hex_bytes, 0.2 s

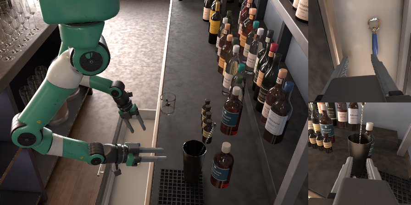R 27 828 778, 93 28 25, 26 0 -97, 30. L -78 991 1098, 35 94 -4, -93 35 8, 50. Base. Camera 1880, 0 60 80, 100 0 0

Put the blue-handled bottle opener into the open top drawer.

done
